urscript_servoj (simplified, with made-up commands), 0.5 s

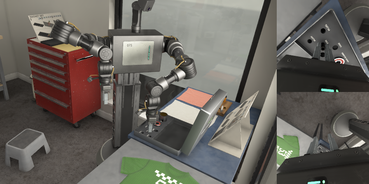R joints 123 38 -126 135 -62 9 90, 399 -268 233, 0 0 -100, -100 0 0, 34. L joints 87 -4 -115 85 -65 -1 78, 478 -1 44, 0 0 -100, -98 19 0, 14. Torso joints 777. Base. Camera 1596 -469 916, -84 28 -45, 29 96 7
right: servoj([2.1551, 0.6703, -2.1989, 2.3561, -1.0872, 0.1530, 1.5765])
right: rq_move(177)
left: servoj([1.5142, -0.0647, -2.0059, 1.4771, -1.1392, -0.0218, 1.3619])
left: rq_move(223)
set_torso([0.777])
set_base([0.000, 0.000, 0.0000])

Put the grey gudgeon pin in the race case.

left: servoj([1.5138, -0.0623, -2.0063, 1.4789, -1.1386, -0.0237, 1.3614])
left: rq_move(197)
set_base([0.000, 0.000, -0.0005])
